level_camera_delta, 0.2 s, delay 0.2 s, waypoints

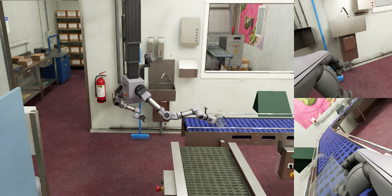R 693 1093 2506, 48 33 81, 78 27 -57, 30, tips 15 24 124, 22 69 125, 5 69 125, -11 40 66, -27 38 60. L -37 1475 3326, 46 85 24, -2 29 -96, 46, tips 15 -16 124, 23 -77 125, 5 -77 126, -14 -78 121, -35 -78 109. Base. Camera 2116, 0 33 94, 100 0 0

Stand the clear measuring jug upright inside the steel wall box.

R500502504500500500493t500504500i500496500m500496500r500500500l500500499 L500499500500500500501t500500500i500500500m500501500r500500500l500500500 B500500500
